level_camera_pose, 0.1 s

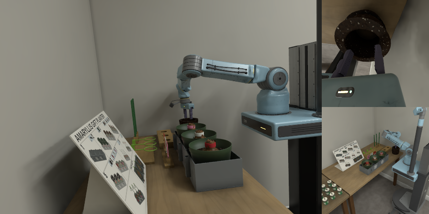R 142 250 1387, 0 100 0, -42 0 91, 55. Base. Camera 369, -1 12 99, 100 9 0
R536562597500600500458500591055 B500500500

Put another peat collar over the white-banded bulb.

R535566597500600500458500591067
